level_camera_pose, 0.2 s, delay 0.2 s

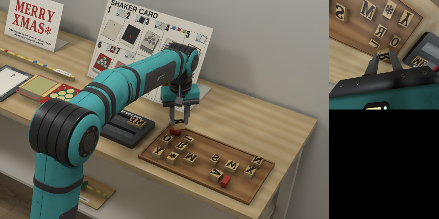R 88 1039 1351, 3 100 0, -99 3 -17, 33. Camera 1923, 2 59 80, 100 -4 0
R522760588503600500401503483033

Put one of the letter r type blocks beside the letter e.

R489762604504600505434506425024
